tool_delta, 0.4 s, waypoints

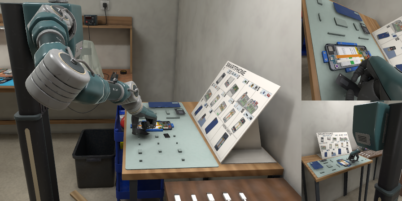R -25 441 856, -1 100 2, 63 -1 77, 9, tips 17 29 107, 18 62 108, 6 44 72, -10 41 64, -21 39 58. Base. Camera 1306, 1 33 94, 100 -2 0

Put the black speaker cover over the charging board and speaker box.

R552535503498502570498t500501499i500498499m500500500r500500500l500500500
